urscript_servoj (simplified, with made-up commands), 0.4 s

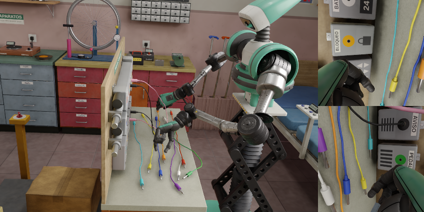R joints 30 60 -68 117 -6 -70 34, 437 -293 894, 25 -66 -71, 91 40 -6, 16, tips 15 25 124, 15 69 125, 7 43 74, -10 40 66, -21 39 60. L joints 28 43 -60 111 -10 -82 29, 463 228 906, 19 66 -73, -95 30 2, 16, tips 15 -25 124, 15 -68 126, 6 -44 74, -10 -40 66, -22 -39 60. Torso joints 375. Base. Camera 561 1454 1590, -6 -93 -36, -100 4 6
right: servoj([0.5313, 1.0516, -1.1934, 2.0333, -0.1073, -1.2301, 0.5927])
right: rq_move(212)
right: set_thumb([0.015, 0.025, 0.124])
right: set_index([0.015, 0.069, 0.125])
right: set_middle([0.007, 0.043, 0.074])
right: set_ring([-0.010, 0.040, 0.066])
right: set_little([-0.021, 0.039, 0.060])
left: servoj([0.4901, 0.7552, -1.0533, 1.9310, -0.1665, -1.4253, 0.5132])
left: rq_move(213)
left: set_thumb([0.015, -0.025, 0.124])
left: set_index([0.015, -0.068, 0.126])
left: set_middle([0.006, -0.044, 0.074])
left: set_ring([-0.010, -0.040, 0.066])
left: set_little([-0.022, -0.039, 0.060])
set_torso([0.375])
set_base([0.000, 0.000, 0.0000])

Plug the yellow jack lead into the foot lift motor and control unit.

right: servoj([0.6280, 0.8213, -1.1534, 1.6561, -0.0794, -1.1903, 0.6183])
right: rq_move(213)
right: set_middle([0.007, 0.044, 0.074])
right: set_little([-0.021, 0.039, 0.059])
left: servoj([0.5361, 0.6284, -1.0649, 1.6834, -0.2045, -1.4089, 0.5983])
left: rq_move(212)
left: set_thumb([0.016, -0.025, 0.124])
left: set_little([-0.021, -0.039, 0.060])
set_base([0.000, 0.000, -0.0001])
